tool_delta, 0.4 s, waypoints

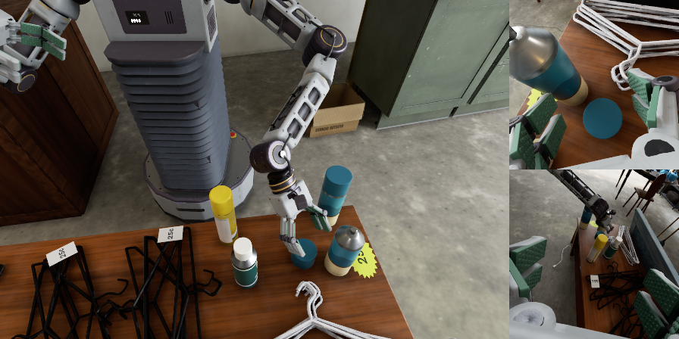R -446 238 540, 82 54 -20, -18 -9 -98, 112. L 124 604 323, 43 75 -50, -76 -1 -65, 88. Camera 730, -2 73 68, 100 2 0

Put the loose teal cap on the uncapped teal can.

R500500500500500500500 L450497558500500500500
